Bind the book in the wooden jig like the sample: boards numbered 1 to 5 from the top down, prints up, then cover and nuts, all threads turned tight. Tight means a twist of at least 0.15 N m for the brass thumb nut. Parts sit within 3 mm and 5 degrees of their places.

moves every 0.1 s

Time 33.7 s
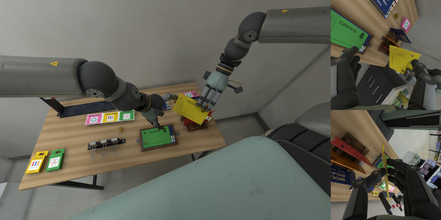C555 R540610332461581457463443426000t500492643i523509646m500509646r477508646e617523308 L499610326547581536557441558122t500571645i523431647m500431646r477431647e397531288 E478555

R484502496484522507500 L509482505509515496500
R484502496484522508500 L512489507508513496500
R484502496484522508500 L517498509508511496500e503509504
R485501496485520507500 L519507510506508498500e509511509
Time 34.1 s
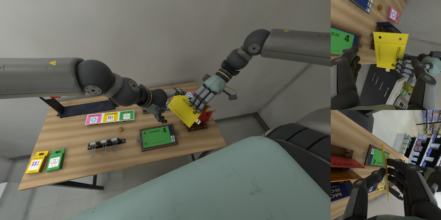C555 R533611331438565456451424457000t500492643i523509646m500509646r477508646e624538304 L506607330558573535562432539122t500571645i523431647m500431646r477431647e394533288 E478555

R488501496488516506500 L516512508
R492500497493510504500 L511511504500501499500
L504505501
R498499498500501500500
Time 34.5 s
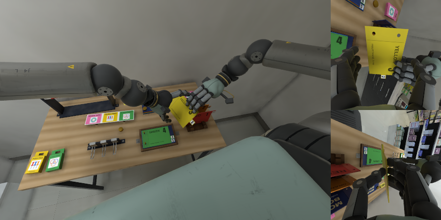C555 R530611330430558459450418471000t500492643i523509646m500509646r477508646e627546300 L510611332559573534563432537122t500571645i523431647m500431646r477431647e398538291 E478555

hold
R500499498
L501502501t500495500i500504500m500504500r500504500
L502508506t500493500i500505500m500506500r500505500
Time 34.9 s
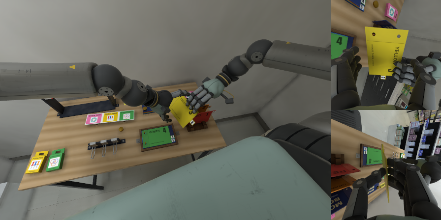C555 R530611330429558459450418471000t500492643i523509646m500509646r477508646e628547300 L510611333559573534563431537120t500570645i523432647m500432647r477432647e398538291 E478555

L503511507i500505500m500505500r500505500
L504511507500499501500t500497500i500505500m500505500r500505500
L505509505t500498500i500505500m500505500r500505500
L505506502i500505500m500505500r500505500
